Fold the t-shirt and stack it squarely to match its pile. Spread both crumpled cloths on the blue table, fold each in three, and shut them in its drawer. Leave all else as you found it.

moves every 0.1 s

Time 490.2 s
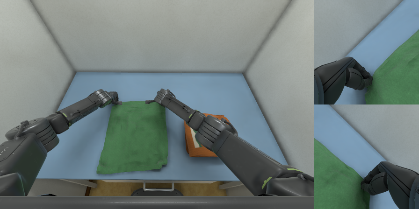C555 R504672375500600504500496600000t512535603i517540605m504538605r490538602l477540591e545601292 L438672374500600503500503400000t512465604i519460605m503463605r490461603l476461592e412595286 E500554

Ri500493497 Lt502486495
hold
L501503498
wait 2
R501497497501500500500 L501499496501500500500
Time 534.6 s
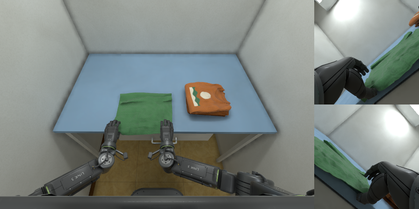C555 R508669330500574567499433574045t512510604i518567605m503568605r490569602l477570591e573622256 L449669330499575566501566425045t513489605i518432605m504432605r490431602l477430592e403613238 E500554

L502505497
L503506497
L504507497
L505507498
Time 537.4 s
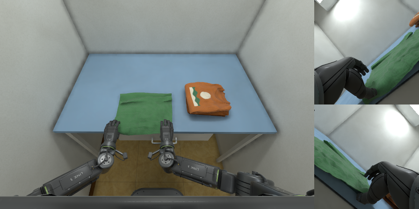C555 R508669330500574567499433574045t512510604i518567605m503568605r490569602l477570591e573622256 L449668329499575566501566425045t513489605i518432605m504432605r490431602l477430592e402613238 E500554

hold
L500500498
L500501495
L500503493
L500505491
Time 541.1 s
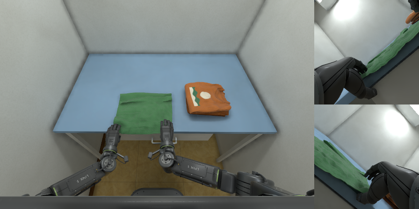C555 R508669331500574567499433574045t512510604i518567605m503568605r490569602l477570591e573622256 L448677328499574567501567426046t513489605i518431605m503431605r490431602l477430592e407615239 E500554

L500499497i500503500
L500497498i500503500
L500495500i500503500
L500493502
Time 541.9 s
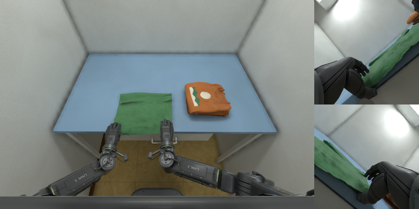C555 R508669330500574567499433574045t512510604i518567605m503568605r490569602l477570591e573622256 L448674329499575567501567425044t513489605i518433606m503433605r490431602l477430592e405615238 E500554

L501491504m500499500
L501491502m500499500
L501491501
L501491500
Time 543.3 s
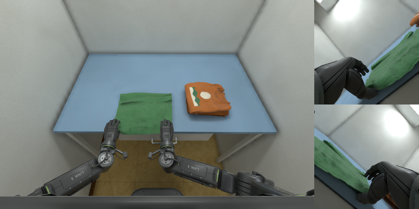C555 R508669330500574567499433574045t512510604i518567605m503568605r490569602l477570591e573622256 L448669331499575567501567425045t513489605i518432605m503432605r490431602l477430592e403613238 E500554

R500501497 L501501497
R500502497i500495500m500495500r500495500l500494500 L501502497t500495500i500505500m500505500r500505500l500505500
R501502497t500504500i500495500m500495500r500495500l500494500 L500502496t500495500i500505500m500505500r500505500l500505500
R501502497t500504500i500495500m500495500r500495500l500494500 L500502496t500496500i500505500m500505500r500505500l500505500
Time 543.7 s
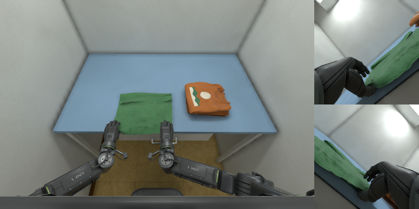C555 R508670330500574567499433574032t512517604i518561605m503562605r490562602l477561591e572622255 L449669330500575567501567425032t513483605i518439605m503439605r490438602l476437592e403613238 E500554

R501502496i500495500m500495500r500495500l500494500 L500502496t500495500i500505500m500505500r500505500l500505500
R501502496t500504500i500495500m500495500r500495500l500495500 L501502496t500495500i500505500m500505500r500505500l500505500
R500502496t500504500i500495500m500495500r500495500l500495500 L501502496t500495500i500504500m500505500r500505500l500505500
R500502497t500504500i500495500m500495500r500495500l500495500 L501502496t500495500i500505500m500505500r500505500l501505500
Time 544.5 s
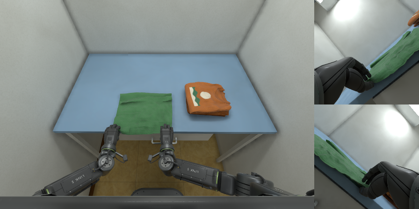C555 R508671328500574567499433574013t513525605i518550606m503550605r490551602l477550592e572622255 L448671328500575567501567425010t513472605i518450605m504450605r490449602l477448592e404613237 E500554

R501502497t500505500i500494500m500494500r500495500l500495500 L501502497t499494500i500505500m500505500r500505500l500505500
Rt500505500i500494500m500494500r500495500l500495500 L501501497t500494500i500505500m500506500r500505500l500505500
Rt500505500i500494499m500494500r500495500l500495500 Lt500494500i500505500m500506500r500505500l500505500
Rt500505500i500494499m500494500r500495500l500495500 Lt500493499i500506499m500506499r500505500l500505500
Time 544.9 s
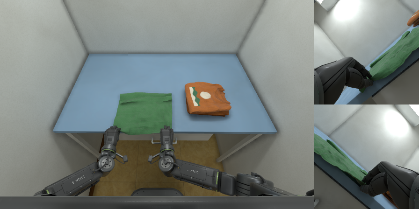C555 R508672327500574567499433574000t513530605i518542606m503543606r490544602l477543592e572622255 L449672327500575567501567425000t513468606i518454606m503456606r490456602l477455592e404614236 E500554

Rt500506500i500495499m500494500r500495500 Lt500491499i499507498m500507499r500505500l500506500
Rt500507499r500495500 Lt500492498i499504499m500503499r500505500
Rt500506498m500497498 Lt501486495i499507497m500505497
Rt501512496i498492497m500496497 L500500500t502478493i499512496m501508496
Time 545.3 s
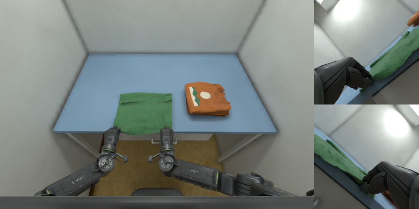C555 R508671328500574567499433574000t513531606i519542606m503541607r489539603l477540592e572622255 L449672327499575567501567425000t512468606i518455606m503457607r489461603l476460592e404614237 E500554

Rt501517494i498489496m501494497 Lt502476492i499513495
Rt502519493i498488495m501494497 Li498513495
Lm501509496
Rt501519493 Lm501510495
Ri494491496 Li498513495
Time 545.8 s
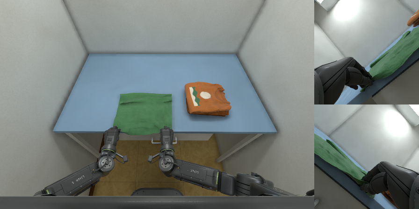C555 R508671328500574567499433574000t513532605i522540605m503540606r490538602l477540592e572622255 L449672327499575567501567425000t512467606i518456606m504456608r490462603l476460592e404614237 E500554

Ri494491496
Rt501516494
Rt502510497i500492497m500496498
Lt503476492
R500498499 L500498499
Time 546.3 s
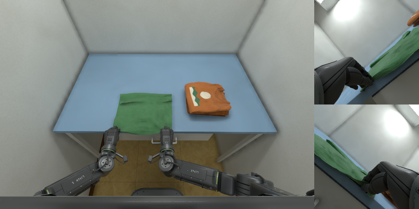C555 R508671328500574567499433574000t511533605i519542606m502540606r490538602l477540592e572622255 L449672327499575567501567425000t512467606i517456606m504456608r490462603l476460592e404614237 E500554

R500495499t502510497m501496498 L500495500
R500490500 L500490500
R501484500t502512496i498491496m501495497 L501484500
R501480501t502513495 L501480501
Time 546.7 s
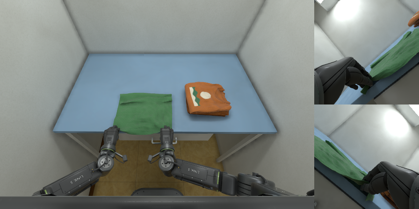C555 R508669327500574567499433574000t512533605i519542606m503540606r490538602l477540592e573622255 L449669327500575567501567425000t512467606i517455606m504456608r490462602l476460592e403613236 E500554

R501479503t502514495i498490496 L501479503
R501479506t502515494i498489495m502494497 L500479506
R501480509t502516494 L501479508
R502480511t502517494i496489495 L501479511
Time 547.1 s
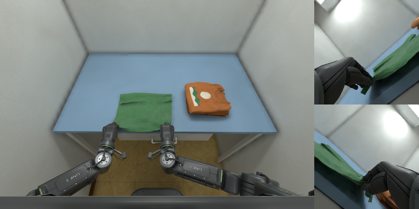C555 R508663329500574567499433574000t513534605i521541605m504540606r490538602l477540592e576621256 L449663329499575566501566425000t512467606i517455606m504456608r490462602l476460592e400611236 E500554

R502481513 L501480513
R503483513 L501483513e496496510
R502487512i500487495 L501486512501501500500
R502491509 L501491508
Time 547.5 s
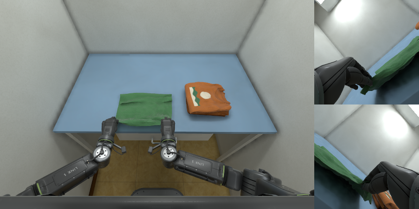C555 R509658333500574567499433574000t512534605i514543606m504540607r490538602l477540592e577620258 L449658333499575567501567425000t512467606i517455606m504456608r490462602l476460592e399610239 E500554

L501495504
Rt503517493
hold
R500499499
hold
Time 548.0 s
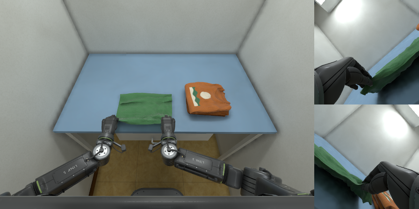C555 R509656335500574567499433574000t512533605i514543605m504540606r490538602l477540592e577620258 L449656334500574567500567426000t512467606i517455606m504456608r490462602l476460592e399610239 E500554

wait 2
R501497500 L500496501
R501493502e502498505 L501493502
R501489504e503497507 L501489505
R501486506 L501486506
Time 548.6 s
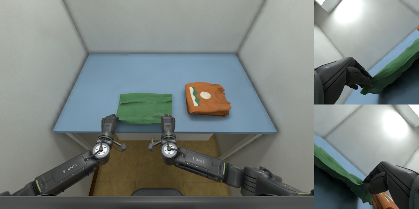C555 R509654336500574567499433574000t512533605i514542605m504540606r490538602l477540592e577619259 L449654335500574567500567426000t512467606i517455606m504456608r490462602l476460592e398609240 E500554

R502483508 L501483508
R502481509 L501480509
R502477511 L501477511
R502474513 L501474513
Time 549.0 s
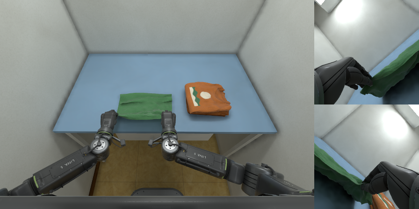C555 R509650338500574567499433574000t512533605i514542605m504540606r490538602l477540592e578618261 L449650338500574567500567426000t512467606i517455606m504456608r490462602l476460592e397608242 E500554

R503470515 L502470515
R503468516 L502468516
R503466518e503491516 L502465518
R502464519e502490519 L502464519
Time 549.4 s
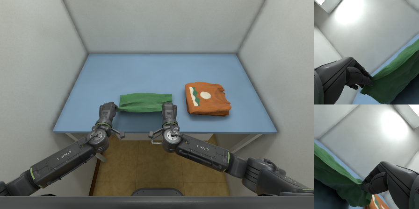C555 R510639344500574567499433574000t512533605i514543605m504540606r490538602l477540592e579616265 L449639344500574567500567426000t512467606i517455606m504456608r490462602l476460592e396606246 E500554

R502464519e502489520 L502463520
R502463520 L502463520500499500500
R503463520 L502463520
R503463520 L502463520e498489523
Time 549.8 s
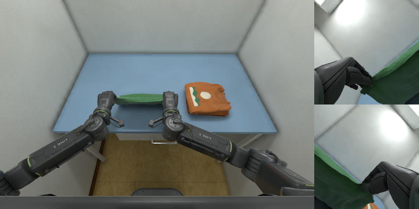C555 R510628350500574567499433574000t512533605i514543605m504540606r490538602l477540592e580613271 L450628350499574567501567426000t512467606i517455606m504456608r490462602l476460592e395604252 E500554

R503464520 L502463520
R502464521 L502463520
R502464521500500501500 L502464521
R502464521499500501500 L501464521
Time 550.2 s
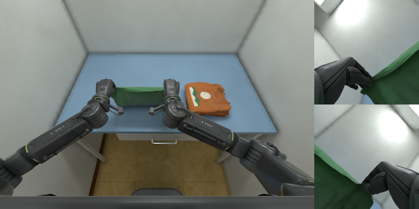C555 R511617357500574567499433574000t512533605i514543605m504540606r490538602l477540592e579610277 L450616357499574567501567426000t512467606i517455606m504456608r490462602l476460592e395600259 E500554

R502464521e497484523 L501464522499500500500
R502464522499500500500 L502464522
R503465522 L502464522
R503465522499500500500 L502465522499500500500
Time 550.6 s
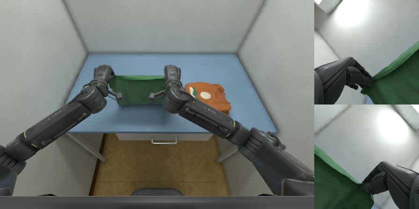C555 R511607364499575566500434575000t512533605i514543605m504540606r490538602l477540592e578604284 L451606364499575566501566425000t512467606i517455606m504456608r490462602l476460592e396597267 E500554

R503465522499500500500 L502465521e504484526
R502465522 L502465522498500500500
R502465522499500500500 L502465522
R502466523498500500500 L502465523
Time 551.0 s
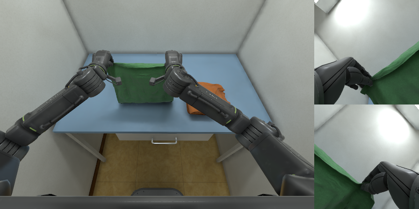C555 R512594372499576565500435576000t512533605i514543605m504540606r490538602l477540592e576599290 L451594372499576565501565424000t512467606i517455606m504456608r490462602l476460592e397592275 E500554

R502466523 L502465523499500500500
R502466523e492476521 L502465523
R502467522499500500500 L502466522499501500500
R503468522 L502468521
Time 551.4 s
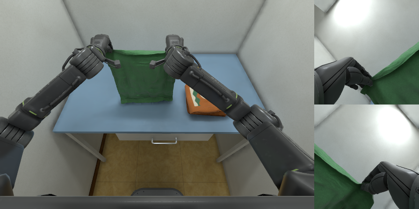C555 R512584380500577563500437577000t512533605i514543605m504540606r490538602l477540592e574592296 L452583380499577564501564423000t512467606i517455606m504456608r490462602l476460592e400587282 E500554

R502470520499500500500 L501471520499500500500
R502473519 L502473519499500500500
R502476517499500500500 L501476517
R502478515 L502478515
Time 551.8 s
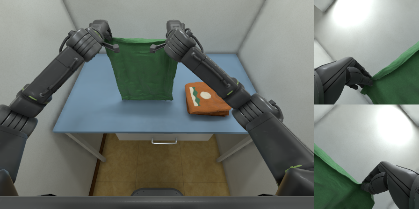C555 R513575387500578562500438578000t512533605i514543605m504540606r490538602l477540592e571585301 L452575386500578562501562422000t512467606i517455606m504456608r490462602l476460592e404582289 E500554

R502481512 L501481512
R501484510 L501484510499500500500
R501487508 L501487508
R501490506500500500500 L501490506
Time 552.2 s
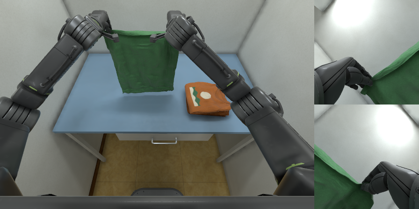C555 R513570391500579562500438579000t512533605i514543605m504540606r490538602l477540592e569581303 L452570390500579562501562421000t512467606i517455606m504456608r490462602l476460592e406579292 E500554

L501493503
R501496501
hold
hold
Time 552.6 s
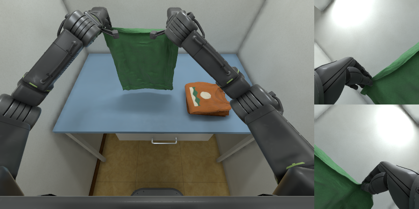C555 R513568392500579562500438579000t512533605i514543605m504540606r490538602l477540592e568580304 L452568391500579561501561421000t512467606i517455606m504456608r490462602l476460592e407578293 E500554

hold
hold
hold
hold
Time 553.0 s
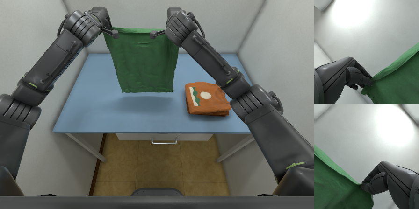C555 R513568392500579562500438579000t512533605i514543605m504540606r490538602l477540592e568580304 L452568391500579562501562421000t512467606i517455606m504456608r490462602l476460592e407578293 E500554

hold
hold
hold
hold
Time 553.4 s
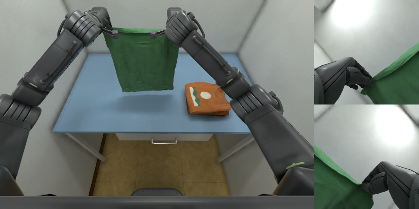C555 R513568392500579562500438579000t512533605i514543605m504540606r490538602l477540592e568580304 L452568391500579562501562421000t512467606i517455606m504456608r490462602l476460592e407578293 E500554

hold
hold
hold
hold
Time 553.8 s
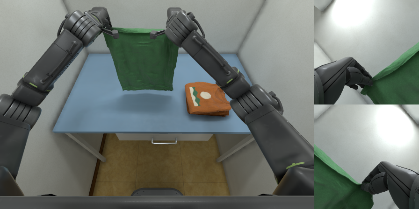C555 R513568392500579562500438579000t512533605i514543605m504540606r490538602l477540592e568580304 L452568391500579562501562421000t512467606i517455606m504456608r490462602l476460592e407578293 E500554

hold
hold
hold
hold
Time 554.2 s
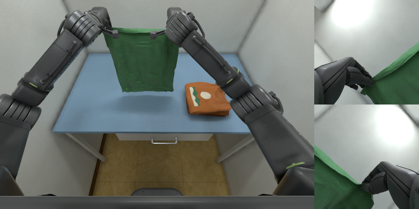C555 R513568392500579562500438579000t512533605i514543605m504540606r490538602l477540592e568580304 L452568391500579562501562421000t512467606i517455606m504456608r490462602l476460592e407578293 E500554

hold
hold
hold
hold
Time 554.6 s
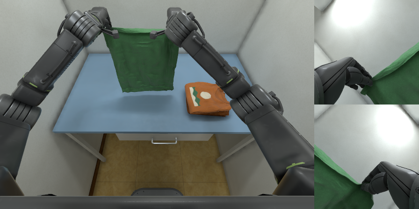C555 R513568392500579562500438579000t512533605i514543605m504540606r490538602l477540592e568580304 L452568391500579562501562421000t512467606i517455606m504456608r490462602l476460592e407578293 E500554

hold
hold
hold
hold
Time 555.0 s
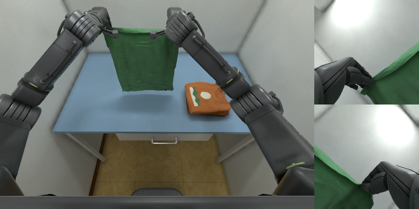C555 R513568392500579562500438579000t512533605i514543605m504540606r490538602l477540592e568580304 L452568391500579562501562421000t512467606i517455606m504456608r490462602l476460592e407578293 E500554

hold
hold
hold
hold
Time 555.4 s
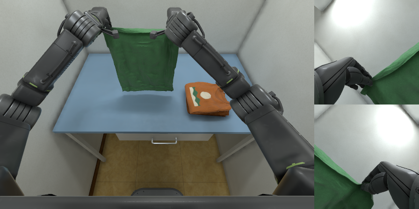C555 R513568392500579562500438579000t512533605i514543605m504540606r490538602l477540592e568580304 L452568391500579562501562421000t512467606i517455606m504456608r490462602l476460592e407578293 E500554

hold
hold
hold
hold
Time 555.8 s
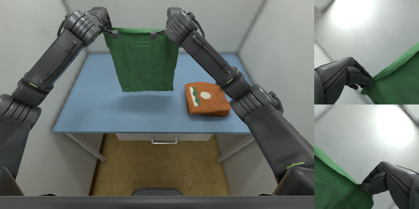C555 R513568392500579562500438579000t512533605i514543605m504540606r490538602l477540592e568580304 L452568391500579562501562421000t512467606i517455606m504456608r490462602l476460592e407578293 E500554

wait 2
R501501497 L500501498
R501504496 L500504497
R501508495 L501508495
R501511493 L501511494500500501500
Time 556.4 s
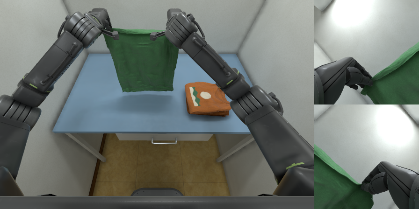C555 R513570391500579562500438579000t512533605i514543605m504540606r490538602l477540592e568581303 L452569391500579562501562421000t512467606i517455606m504456608r490462602l476460592e406579292 E500554

R500513491 L501514492e496505494
R500515489499500500500 L501516490
R500516486 L500517486
R501515482 L500517483
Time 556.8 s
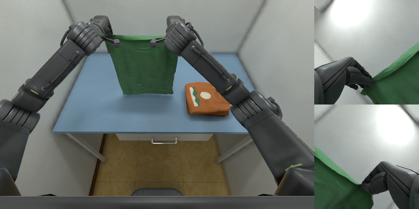C555 R513574388500579561500439579000t512533605i514543605m504540606r490538602l477540592e570585301 L452575388499579562500562421000t512467606i517455606m504456608r490462602l476460592e405581290 E500554

R501514479e509511492 L500514480
R501512476e510510492 L501513477
R501510473 L501511474
R501509472 L501509472
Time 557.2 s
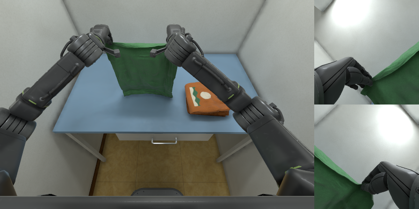C555 R513579382500579561499439579000t512533605i514543605m504540606r490538602l477540592e573588299 L452579382499579562500562421000t512467606i517455606m504456608r490462602l476460592e402584286 E500554

R501509471 L500509471
R500510472 L501509472
R501511474 L501511473
R501512476 L501512475
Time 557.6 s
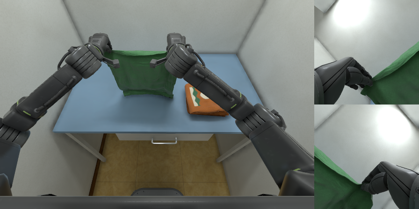C555 R513582373500579561500439579000t512533605i514543605m504540606r490538602l477540592e575592295 L452582373499579562500562421000t512467606i517455606m504456608r490462602l476460592e398587281 E500554

R501514478 L501514477e491504486
R501516478 L501516478
R501518479 L501518479
R501520480 L500520480
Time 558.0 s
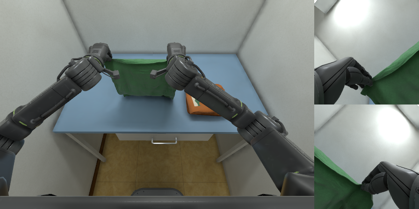C555 R513586367500579561500439579000t512533605i514543605m504540606r490538602l477540592e577596291 L452587367499579562500562421000t512467606i517455606m504456608r490462602l476460592e395588276 E500554

R500520481 L500520481
R500522481 L500521481
R500522482e499520481 L501522482
R501523482e495525477 L501523482
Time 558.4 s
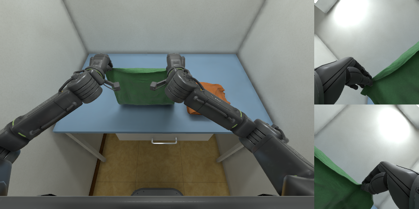C555 R513594361500579561499439579000t512533605i514543605m504540606r490538602l477540592e579601287 L452594361499579562500562421000t512467606i517455606m504456608r490462602l476460592e393591270 E500554

R501523483e492528473 L501523483
R501523483e491527472 L500523483
R500523483e491526471 L500523483
R500523483e490525469 L500523483
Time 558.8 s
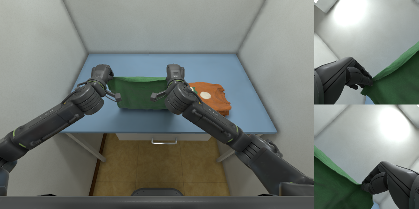C555 R513602356499579561499439579000t512533605i514543605m504540606r490538602l477540592e576610278 L452602356499579562500562421000t512467606i517455606m504456608r490462602l476460592e392594265 E500554

R501523484e490524468 L501524483
R501524485e489522467 L501524485
R501524489e490519470 L501525488
R501525493e492514476 L501524493
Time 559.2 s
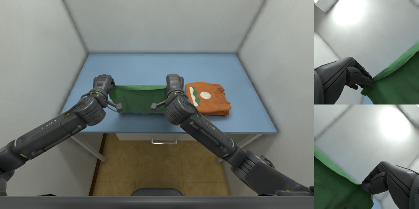C555 R513609351499579561499439579000t512533605i514543605m504540606r490538602l477540592e573617268 L452610351499579562500562421000t512467606i517455606m504456608r490462602l476460592e391596261 E500554

R501524500e496508485 L500524499
R501524506e498504492 L500524506
R501523512e498501498 L500523512
R501522515e497500502 L501523515
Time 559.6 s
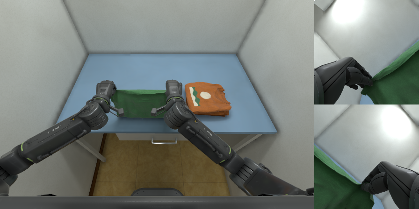C555 R513617353500579561499439579000t512533605i514543605m504540606r490538602l477540592e572619264 L452618352499579562500562421000t512467606i517455606m504456608r490462602l476460592e393599259 E500554

R501521517e496499504 L501521517
R500519517e496499506 L501520517
R500518518 L500518518
R501517518 L500517519
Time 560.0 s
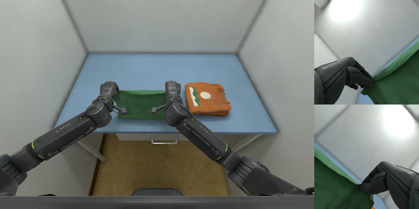C555 R513624358500579561500439579000t512533605i514543605m504540606r490538602l477540592e571619265 L452625358499579561500561421000t512467606i517455606m504456608r490462602l476460592e397602261 E500554

R501515518 L500514519
R501513518 L500512518
R501510516 L500510516
R501508514 L500508513
